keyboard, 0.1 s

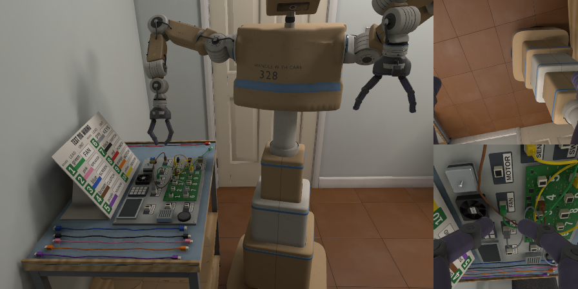R -267 619 1289, -3 94 -34, 98 -4 -19, 23, tips 0 -20 146, 0 20 146. L 467 356 912, 0 100 0, -96 0 27, 126, tips 0 75 146, 0 -74 147. Base. Camera 772, -2 45 89, 100 5 0

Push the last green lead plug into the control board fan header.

R> d7 w19 i6 e2 l2
